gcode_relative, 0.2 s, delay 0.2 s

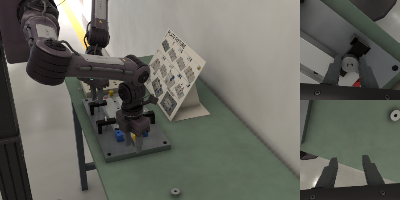R 302 -410 166, 0 0 -100, 44 -90 0, 42. L 283 55 91, 0 -1 -100, -53 85 -1, 29. Base. Camera 3 -1433 963, 28 82 -50, 94 -33 0

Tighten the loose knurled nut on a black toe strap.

T2 G91 G1 X0.0 Y0.0 Z0.0 A0.0 B0.0 C0.2 S43.9
